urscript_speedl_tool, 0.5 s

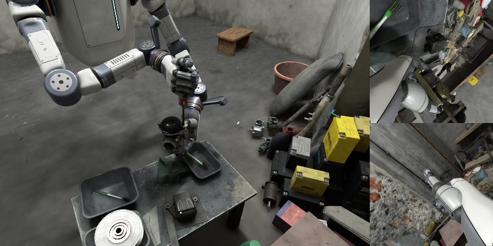R 53 300 544, 97 7 -23, -23 3 -97, 0, tips 66 95 80, 22 46 73, 5 45 75, -12 43 74, -30 54 78. L -24 518 540, -45 -30 -84, -4 -93 36, 68, tips 14 -10 126, 20 -90 125, 6 -97 126, -13 -88 122, -28 -84 109. Camera 916, -1 64 77, 100 2 0

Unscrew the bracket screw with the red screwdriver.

speedl(in_tool([-0.011, -0.013, -0.002, 0.20, -0.01, -0.02]), a=5) # right
rq_move(255) # right
set_thumb([0.000, 0.000, 0.000]) # right
set_index([0.000, 0.000, 0.000]) # right
set_middle([0.000, 0.000, 0.000]) # right
set_ring([0.000, 0.000, 0.000]) # right
set_little([0.000, 0.000, 0.000]) # right
speedl(in_tool([0.003, -0.002, 0.002, 0.00, -0.08, 0.02]), a=5) # left
rq_move(115) # left
set_thumb([0.000, 0.000, 0.000]) # left
set_index([0.000, 0.000, 0.000]) # left
set_middle([0.000, 0.000, 0.000]) # left
set_ring([0.000, 0.000, 0.000]) # left
set_little([0.000, 0.000, 0.000]) # left
